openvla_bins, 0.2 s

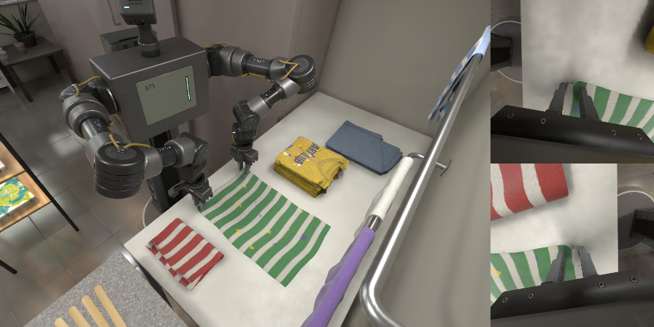R -170 155 978, 0 72 70, -77 -45 46, 26. L -6 26 1113, -1 71 70, 77 45 -45, 25. Base. Camera 1649, 4 -70 -72

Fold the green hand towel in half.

129 129 127 129 127 129 48 129 128 128 128 128 128 51 128 128 128
